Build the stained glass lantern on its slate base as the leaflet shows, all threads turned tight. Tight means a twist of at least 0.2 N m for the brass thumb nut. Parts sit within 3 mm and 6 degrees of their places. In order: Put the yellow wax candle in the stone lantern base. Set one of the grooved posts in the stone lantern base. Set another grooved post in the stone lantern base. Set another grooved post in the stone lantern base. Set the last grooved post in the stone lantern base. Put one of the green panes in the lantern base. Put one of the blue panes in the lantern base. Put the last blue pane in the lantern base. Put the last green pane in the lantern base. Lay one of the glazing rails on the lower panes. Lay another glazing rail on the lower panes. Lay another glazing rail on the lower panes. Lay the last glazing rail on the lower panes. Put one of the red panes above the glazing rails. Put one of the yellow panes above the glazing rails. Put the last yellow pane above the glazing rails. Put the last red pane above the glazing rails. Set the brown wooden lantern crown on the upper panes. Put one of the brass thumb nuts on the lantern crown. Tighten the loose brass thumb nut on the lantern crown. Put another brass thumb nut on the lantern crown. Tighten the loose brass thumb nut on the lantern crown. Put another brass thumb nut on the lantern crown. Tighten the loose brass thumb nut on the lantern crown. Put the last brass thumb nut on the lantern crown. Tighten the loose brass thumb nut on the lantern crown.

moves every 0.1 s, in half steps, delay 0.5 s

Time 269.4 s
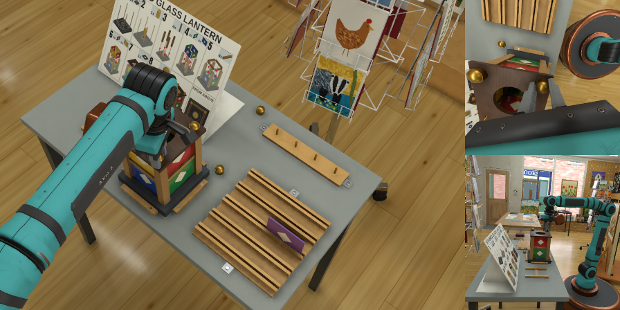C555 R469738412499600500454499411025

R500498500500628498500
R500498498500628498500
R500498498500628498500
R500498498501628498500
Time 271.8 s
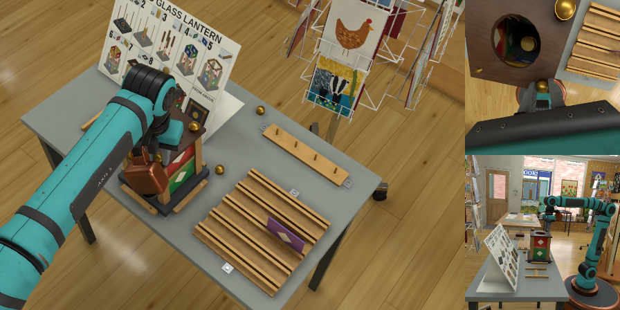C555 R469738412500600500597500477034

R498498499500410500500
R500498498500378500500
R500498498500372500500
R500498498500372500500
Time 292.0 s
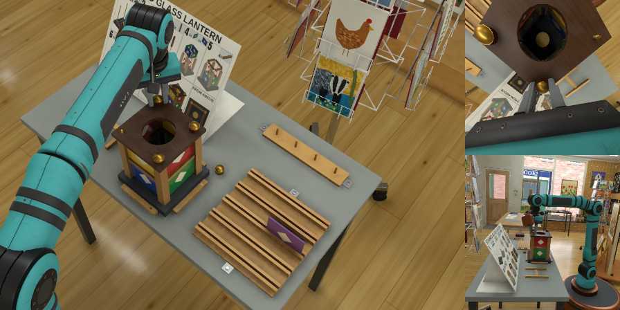C555 R465738453500600500401500488024

R500496498500630498500
R500496498500630498500
R500496498500630500500
R500496498500630500500
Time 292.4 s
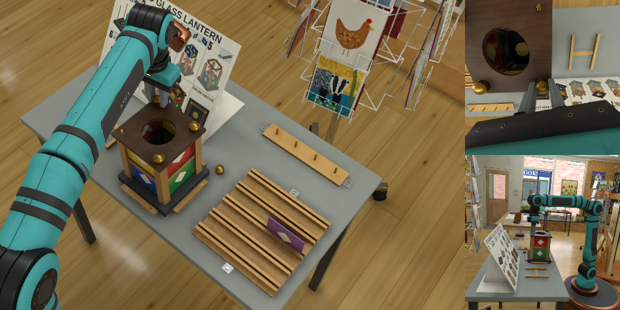C555 R466738453499600500424500565024

R500496498500630500500
R500496498500630500500
R500496498500630500500
R500494498500630500500
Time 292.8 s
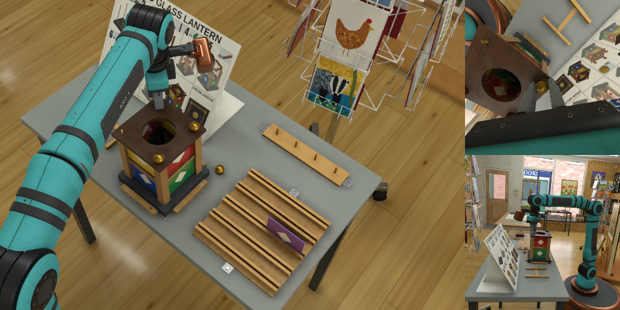C555 R466738453500600500497500600024

R500494498500630500500
R500494498500628500500
R500494498500596500500
R500494498500552500510
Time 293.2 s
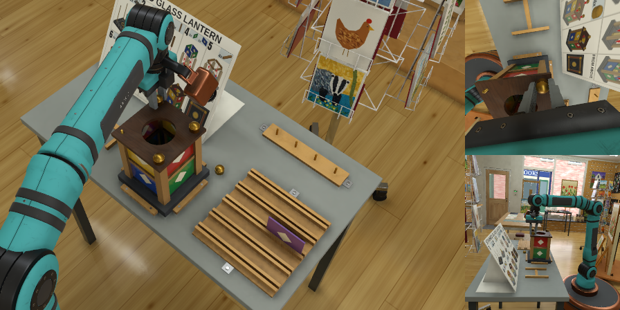C555 R466738453500600500572500569024

R500494498500516500509
hold
hold
hold
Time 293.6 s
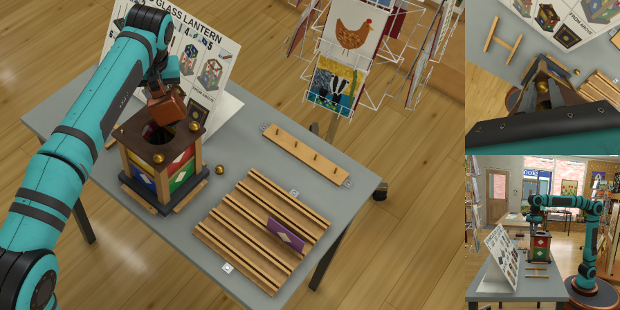C555 R465738453500600500600500498024

hold
R500498498500454500500
R500498498500408500500
R500498498500378500500
R501498498500374500500
R501498498500372500500
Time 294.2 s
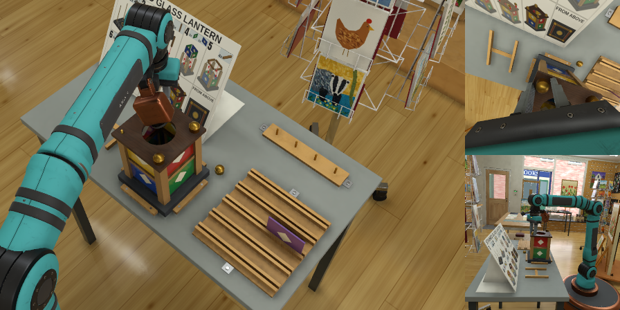C555 R465737453500600500600500491033

R500498498500372500500
R499498496500372500500
R499496496502372500500
R499496496502372500500
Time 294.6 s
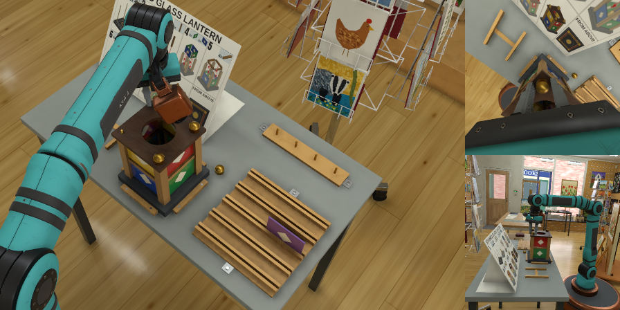C555 R465738453500600500589500545033

R500496498502374500500
R500498498500374500500
R501498498500372500500
R501498498500372500500
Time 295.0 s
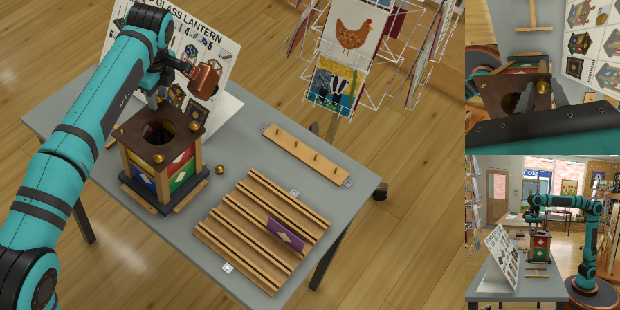C555 R465738453500600499528501596033

R501498496500372502500
R499498496500374502500
R500498498500374502500
R500496498502374500500
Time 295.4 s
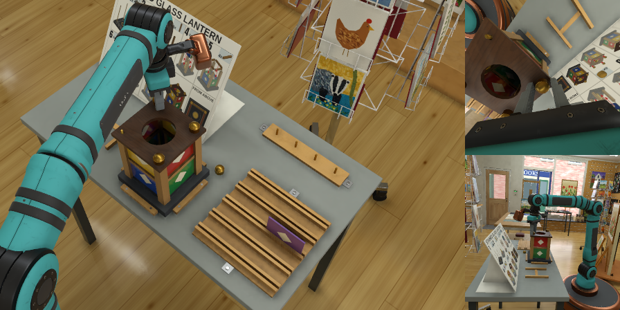C555 R465737453500600500450500587033

R500496498500372500500
R501496496500372500500
R501498498500372502500
R501498498500372502500
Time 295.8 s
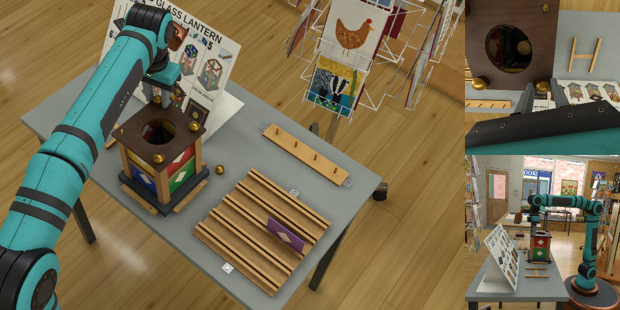C555 R465738453500600500403500523033

R500498498500372500500
R500498498500374500500
R500498498500374500500
R500498498498374500500
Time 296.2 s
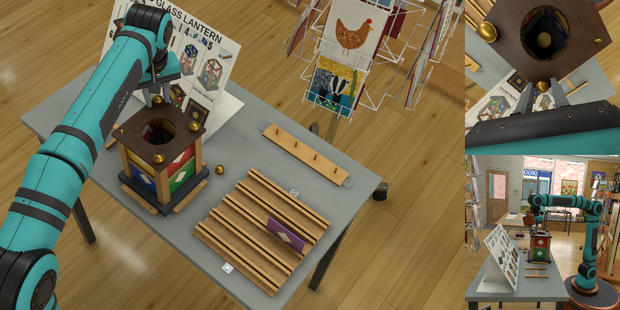C555 R465737453501600500417500445033

R500496498500372500500
R500496498500372500500
R501496496500372500500
R501498496500394498500
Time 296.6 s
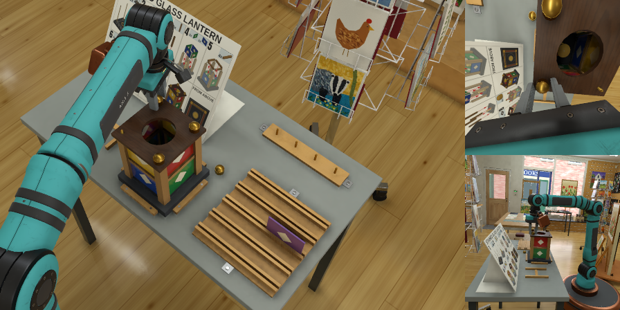C555 R465738453500600501483501401033

R500498498500436498500
R498498499500476500467
hold
hold
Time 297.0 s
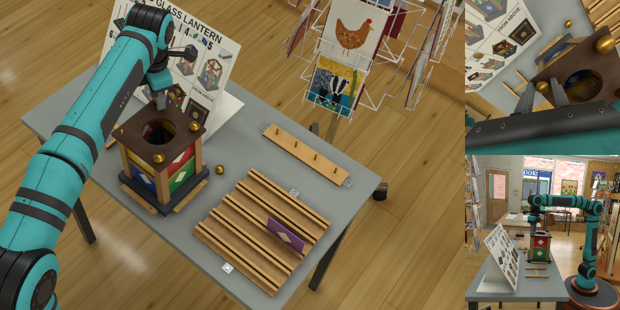C555 R465737453500600501560501420033

hold
hold
hold
hold
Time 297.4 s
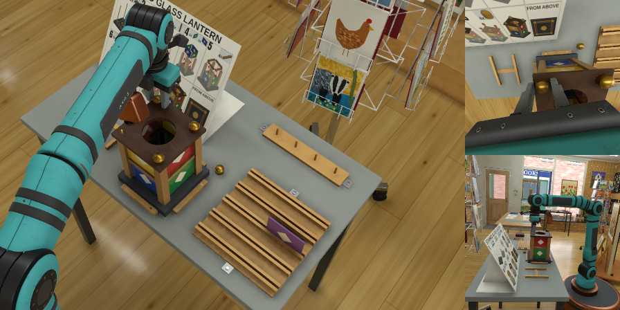C555 R465737453500600500586500449033

hold
hold
hold
R500498498500544500500
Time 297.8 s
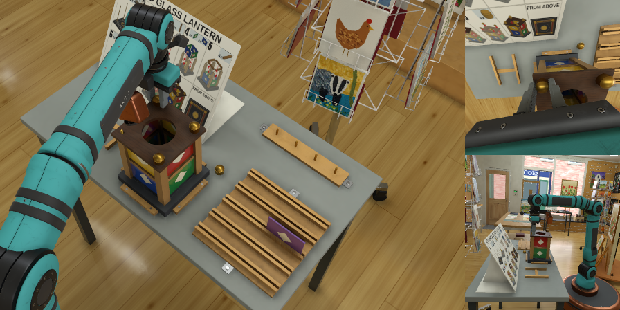C555 R465737453500600500586500449025

R500498498500590500500
R500498498500622500500
R500498498500628500500
R500498498500628500500
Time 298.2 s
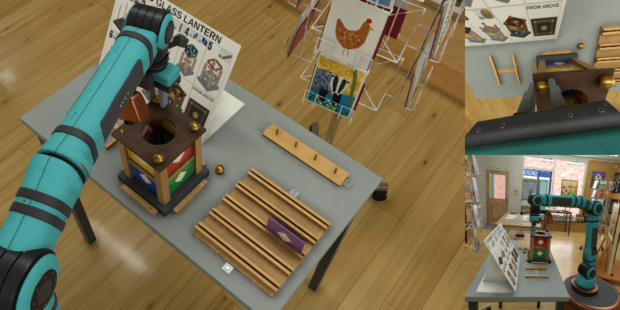C555 R465737453500600500586500449025

R500498498500628500500
R500498498500626500500
R500498498500626500500
R500498498500628500500
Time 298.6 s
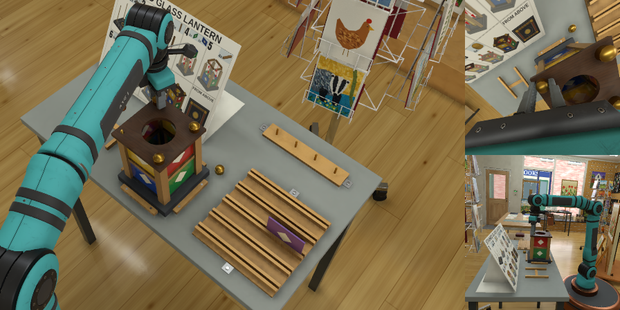C555 R465738453500600500537500407025

R500498498500628500500
R500498498502628500500
R500498498502626500500
R500498498502628500500
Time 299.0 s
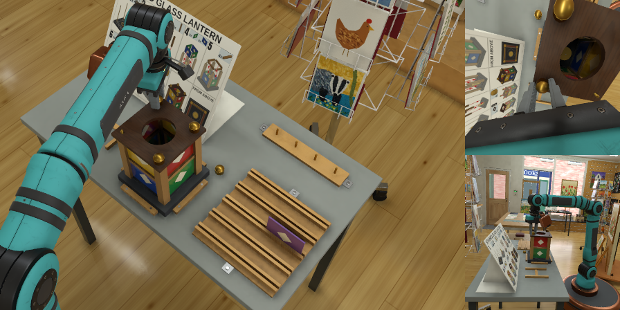C555 R465738453500600500458500409025

R500498498500628500500
R500498498500628500500
R500498498500626500500
R500498498500626498500
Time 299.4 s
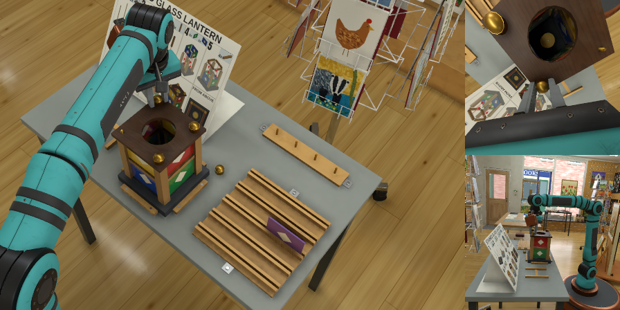C555 R465738453500600500405500469025

R500498498500628498500
R500498498500628500500
R500498498500628500500
R500498498500626500500
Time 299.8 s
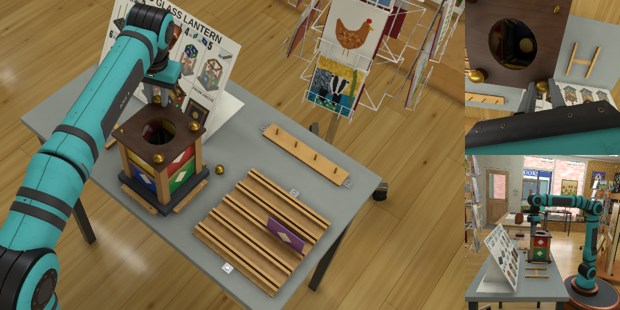C555 R465738453499600500412500548025

R500498498500628498500
R500498498500628500500
R500498498500628500500
R500498498500626500500
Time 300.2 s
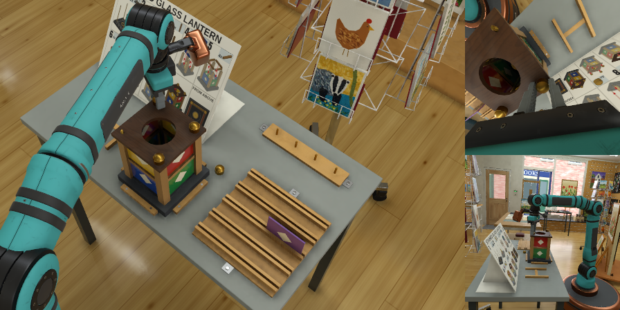C555 R465738453499600500475500597025

R500498498500626500500
R500498498500628500500
R500498498500628500500
R500498498500608500500
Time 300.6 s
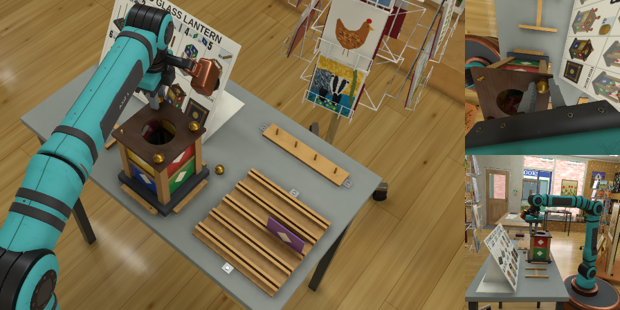C555 R465738453500600500553500585025

R500498498500564500500
R500498498500524500510
R500498498500504500508
hold
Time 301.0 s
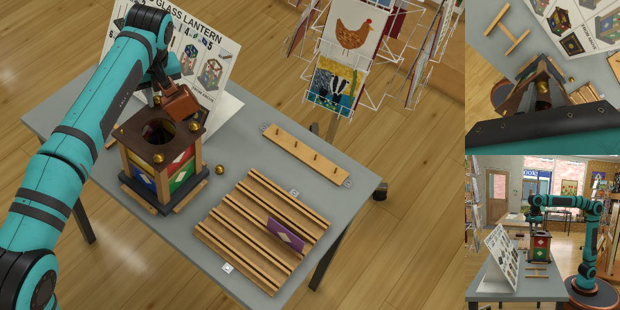C555 R465738453500600500598500520025

hold
hold
hold
R501496498500454502500
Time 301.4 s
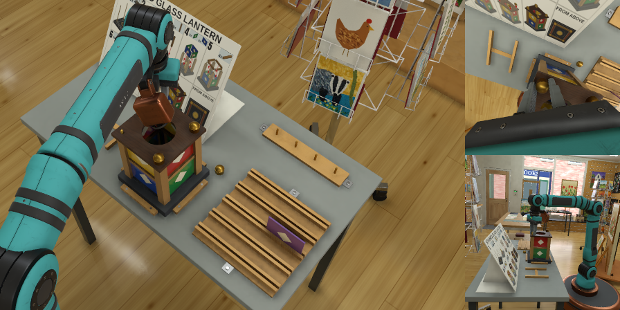C555 R465738453500600500600500491034

R501496498500408500500
R501498498500376500500
R499498496500372500500
R499498496500372500500
R500498498500374500500
R500498498502374500500
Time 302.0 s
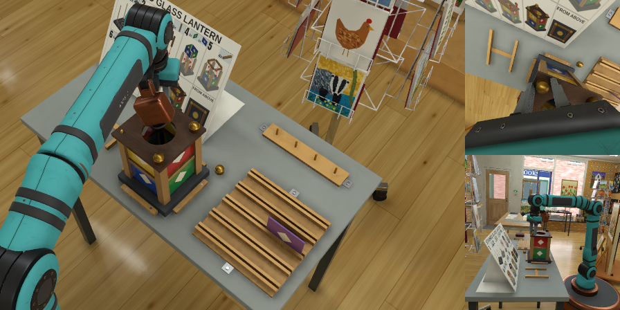C555 R465738453500600500600500506033

R500498498502374500500
R499496496502372500500
R499496496500372500500
R500496498500372500500
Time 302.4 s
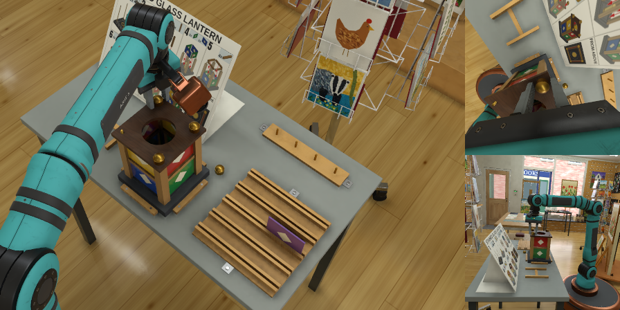C555 R466738453500600500564500577033

R500498498500372500500
R501498498502372500500
R501498496502374501500
R501498496500374502500
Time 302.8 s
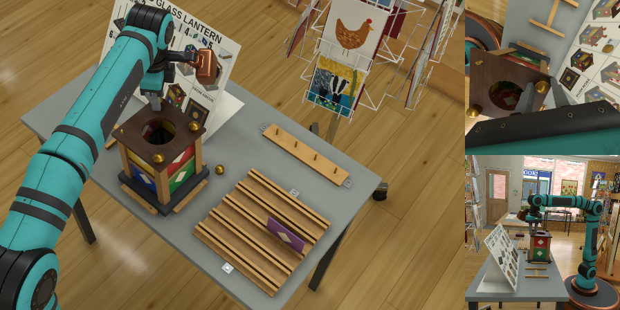C555 R465738453500600500488500599033

R500498498500374500500
R500498498500372500500
R500496498500372500500
R501496498500372502500
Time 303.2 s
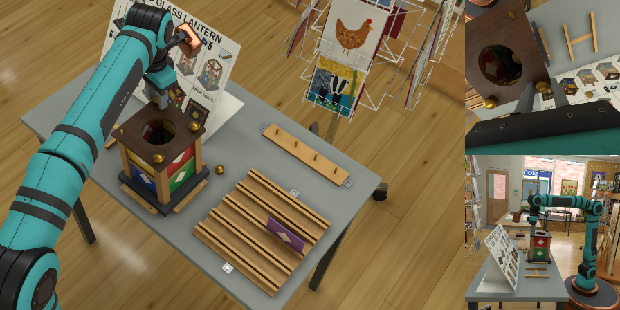C555 R465738453500600500419501559033

R500496498500374502500
R500498498500374502500
R499498496500372500500
R501498498500372500500
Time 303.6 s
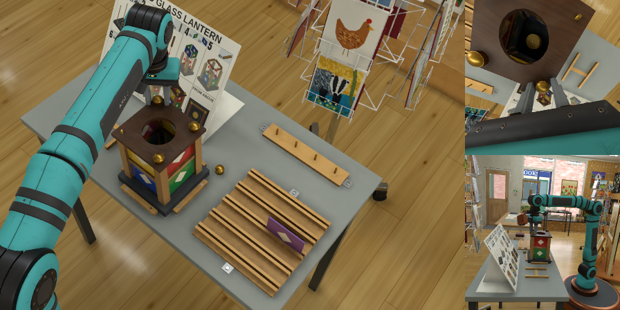C555 R465738453500600500402500482033

R501498498500372500500
R500498498500374500500
R500498498500374500500
R499496496500372500500
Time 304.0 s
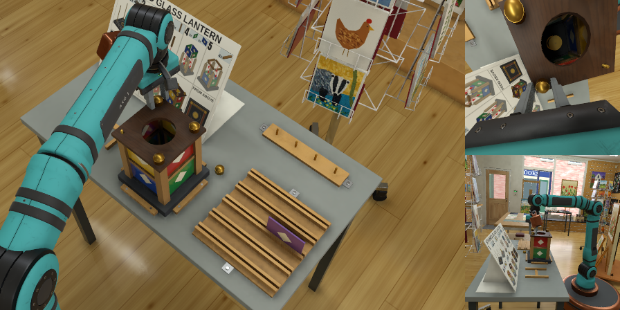C555 R465738453500600500445500416033

R500496498500372498500
R500496498500394498500
R500498498500436498500
R501498498498476500467
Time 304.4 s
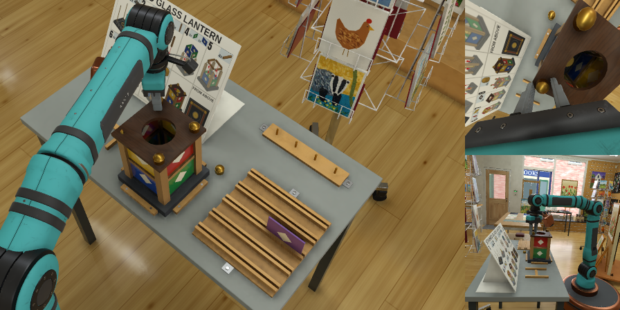C555 R465738453500600501524501403033

hold
hold
hold
hold
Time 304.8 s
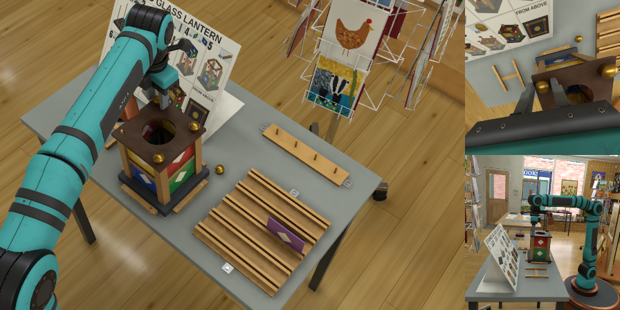C555 R465738453500600501583500444033

hold
R499498496500546500500
R499498496500590500500
R499498496500622500500
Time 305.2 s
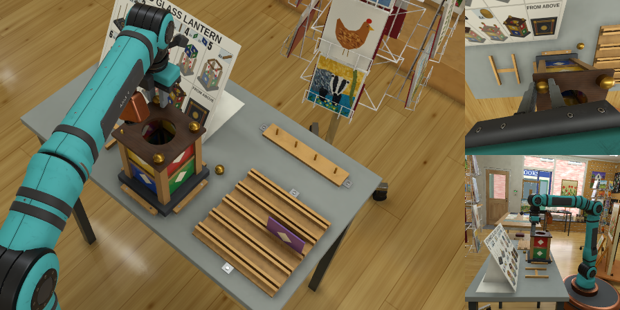C555 R465738453500600500586500449024

R500498498500626500500
R500498498500628500500
R500498498500628500500
R500498498502628500500
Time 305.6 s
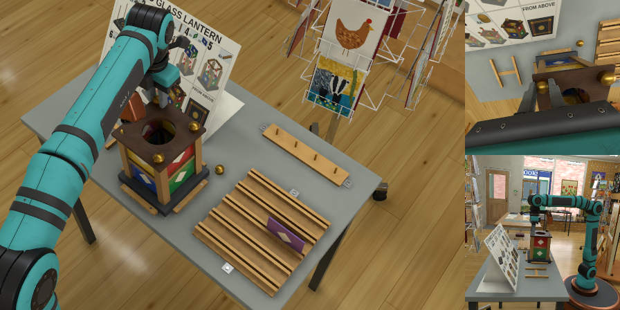C555 R465738453500600500570500429024

R500498498502626500500
R500498498502626500500
R500498498502628500500
R500498498502628500500
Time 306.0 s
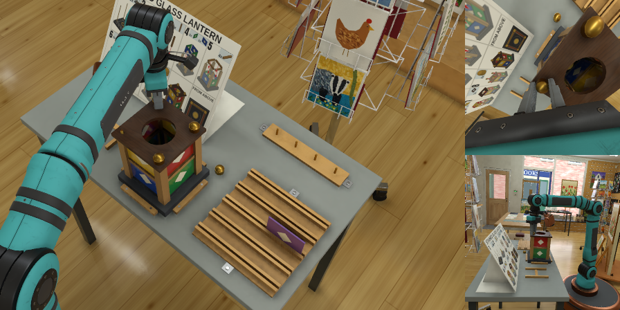C555 R465738453500600500497500400024

R500498498502628500500
R500498498502626500500
R500498498500628500500
R500498498500628500500
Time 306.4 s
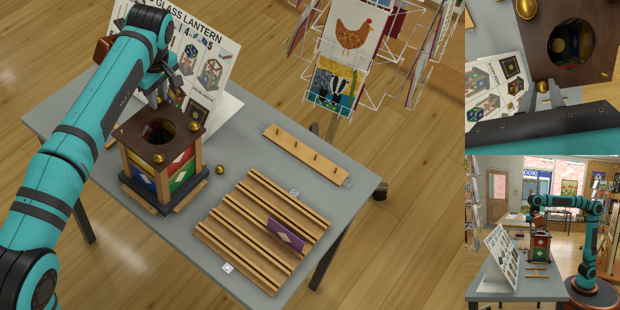C555 R465738453500600500425500434024

R500498498500628500500
R500498498500626498500
R500498498500626498500
R500498498500628498500
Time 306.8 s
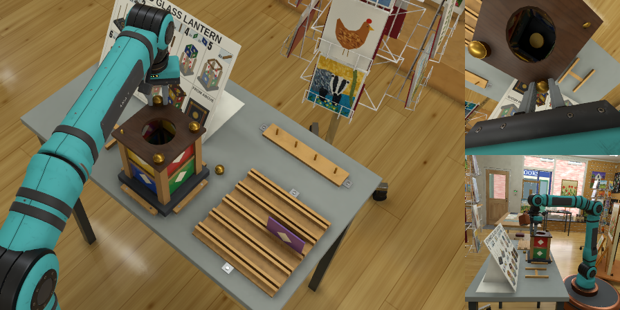C555 R465738453500600500400500509024

R500498498500628498500
R501498498500628500500
R501498498500626500500
R501498498500628500500
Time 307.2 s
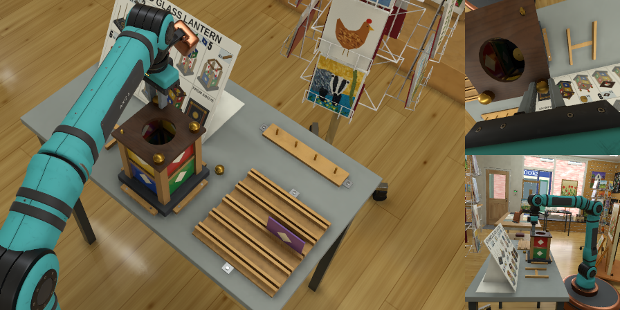C555 R465738453499600500438500578024

R500498498500628500500
R500498498498628500500
R500498498498626500500
R500498498498626500500
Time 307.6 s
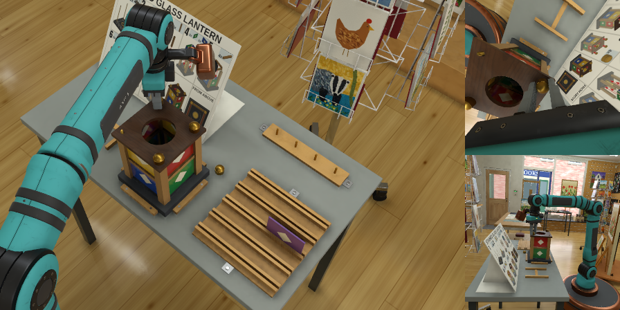C555 R465738453500600501515500599024

R500498498500628500500
R500498498500608500500
R500498498500564500500
R500498498500524500510
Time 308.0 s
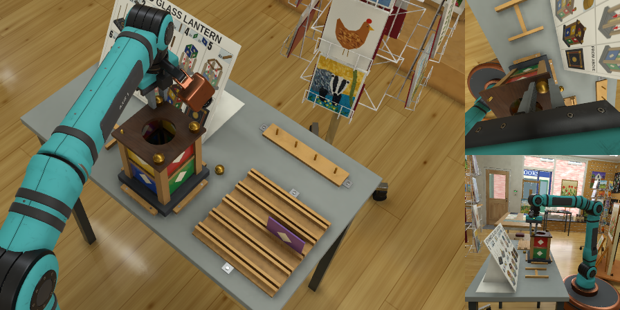C555 R465738453500600500582500557024

R500498498500504500509
hold
hold
hold
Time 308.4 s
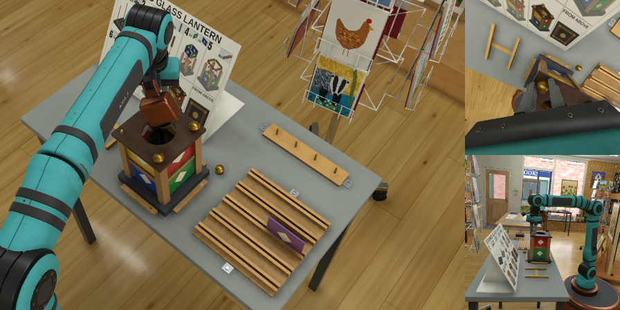C555 R465738453500600500600500493024

hold
R501496496500454500500
R501496496500410500500
R501498496500378500500
R500498498500372500500
R500498498500372500500
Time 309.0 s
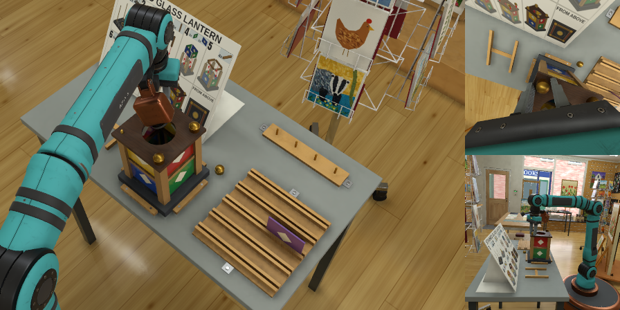C555 R465738453500600500600500491033

R500496498500372500500
R500498498502372500500
R500498498502372500500
R499498496502372500500
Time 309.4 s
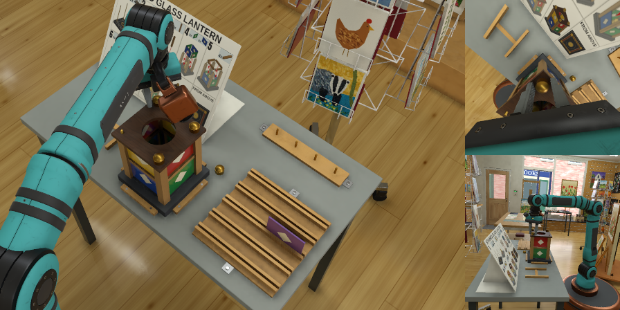C555 R466738453500600500584500554033

R499496496500374500500
R499496496500374500500
R501498498500374500500
R501498498502372500500
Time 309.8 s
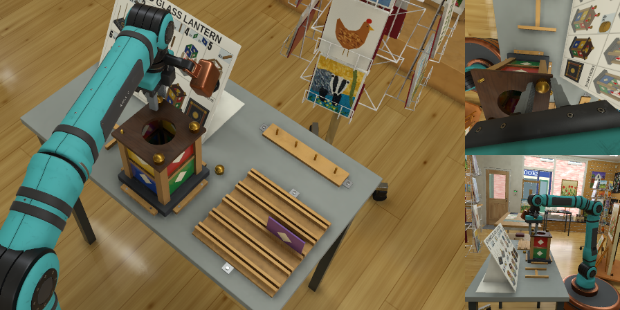C555 R465738453500600500518500598033

R501498498502372501500
R500496498500372502500
R500498498500374500500
R500498498500374500500
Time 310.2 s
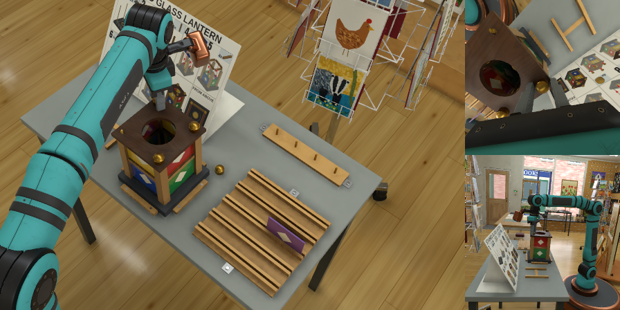C555 R465738453500600499441501581033

R499498496500372500500
R501496496500372500500
R501498498500372502500
R500498498500374502500
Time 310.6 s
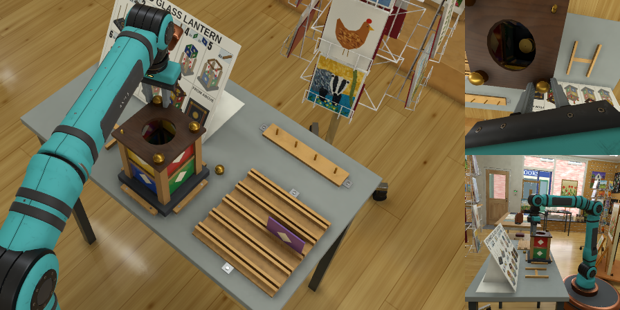C555 R465738453500600500401500513033

R500498498500374500500
R500496498500372500500
R500496498500372500500
R500498498498372500500
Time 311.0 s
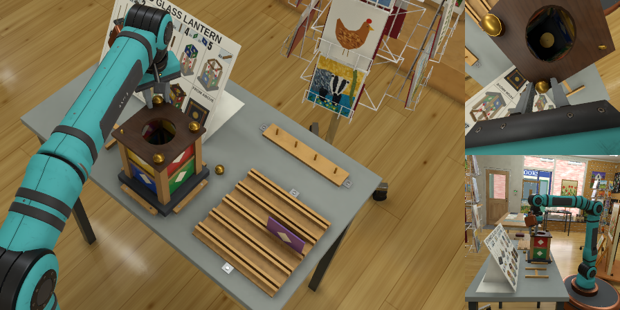C555 R465738453500600500423500436033

R500498498500374500500
R501498496500374500500
R501496496500372500500
R501498496500392498500
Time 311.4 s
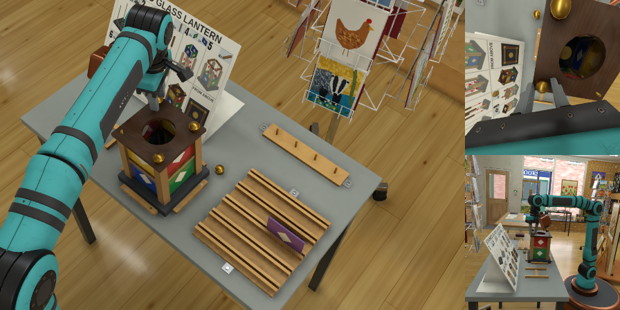C555 R465738453500600501494501400033

R500498498500436498500
R500498498500476498467
hold
hold
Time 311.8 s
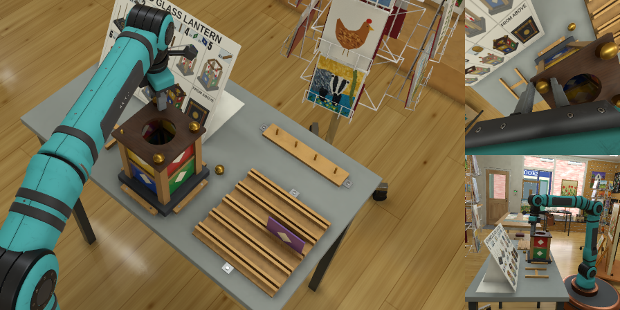C555 R465738453499600500568501427033

hold
hold
hold
R500498498500546500500
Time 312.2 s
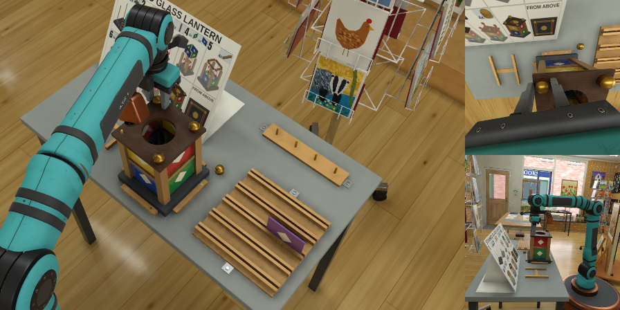C555 R465738453500600500586500449025

R500498498500590500500
R500498498500622500500
R500498498500626500500
R500498498500628500500
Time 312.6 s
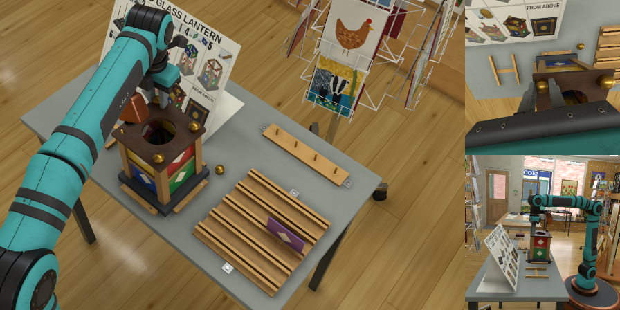C555 R465738453500600500586500449025

R500498498500628500500
R500498498502628500500
R500498498502628500500
R500498498502628500500
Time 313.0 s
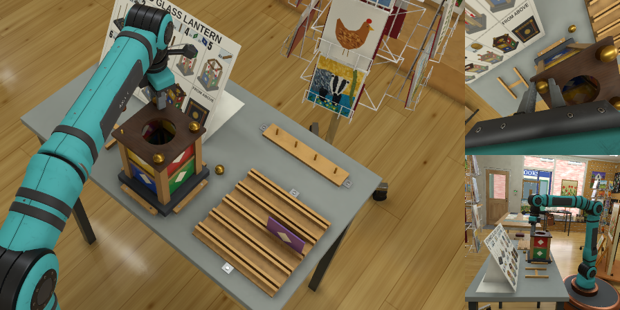C555 R465738453500600500537500407025

R500498498502628500500
R500498498502626500500
R500498498502626500500
R500498498502626500500
